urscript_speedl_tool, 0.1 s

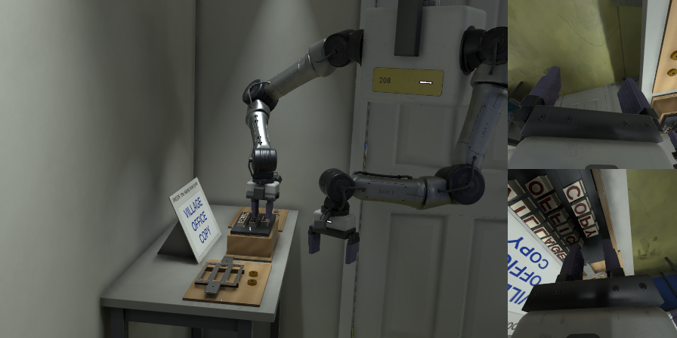R 43 491 1758, 0 100 0, 95 0 -31, 34. L 212 474 1353, 0 100 0, -79 0 62, 94. Base. Camera 612, 1 19 98, 100 -3 0

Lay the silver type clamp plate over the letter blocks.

speedl(in_tool([-0.102, -0.009, -0.003, 0.01, 0.01, 1.50]), a=5) # right
rq_move(125) # right
speedl(in_tool([0.000, 0.000, 0.000, 0.00, 0.00, 0.00]), a=5) # left
rq_move(0) # left
set_base([0.000, 0.000, 0.00])
